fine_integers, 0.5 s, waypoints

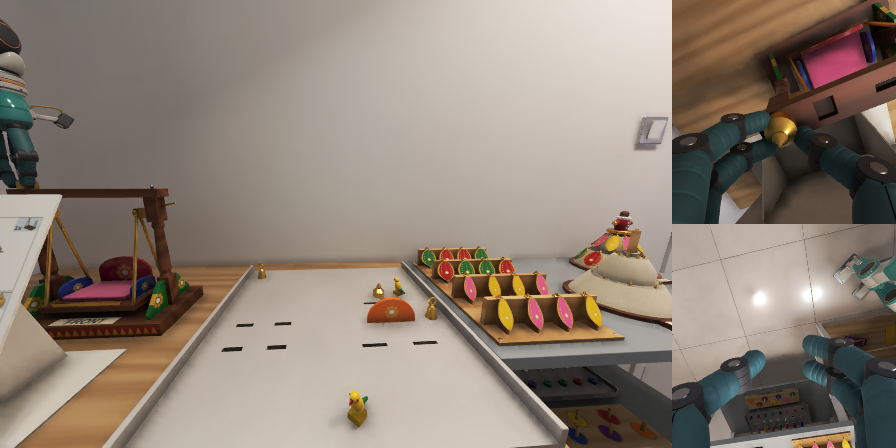R 362 -407 328, 1 1 -100, -65 76 0, 29, tips 0 -24 145, 12 23 146, -12 23 147. L 54 771 283, 0 0 -100, 37 -93 0, 15, tips 0 16 144, 12 -19 147, -12 -13 145. Base. Head 46 11. Camera 173 67 285, 68 70 -20, 72 -70 0
36244,-40687,32778,-10791,29338,109,2936,0,-2366,14530,1152,2269,14634,-1151,2292,14673,5401,77147,28328,30823,5977,49,1452,0,1576,14425,1152,-1859,14652,-1152,-1312,14515,0,0,0,7985,2002

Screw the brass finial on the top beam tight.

36251,-40687,32742,-10792,29339,112,2979,0,-2386,14564,1151,2302,14643,-1152,2325,14682,5468,77099,28340,30828,5864,46,2308,0,2094,14450,1151,-2358,14691,-1152,-1762,14543,8,-3,-1,7956,2002
